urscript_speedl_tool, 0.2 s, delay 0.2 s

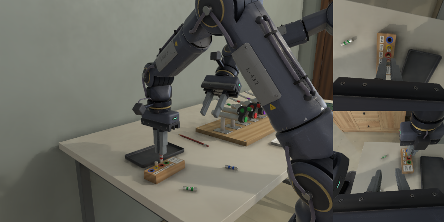R 125 210 773, -44 71 -55, -79 0 62, 32. L -25 313 740, -1 100 0, -74 -1 67, 9. Camera 391, -1 26 97, 100 3 0

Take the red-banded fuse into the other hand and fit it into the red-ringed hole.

speedl(in_tool([0.000, 0.000, 0.000, 0.00, 0.00, 0.00]), a=5) # right
rq_move(181) # right
speedl(in_tool([0.000, 0.000, 0.020, 0.00, 0.00, 0.00]), a=5) # left
rq_move(255) # left
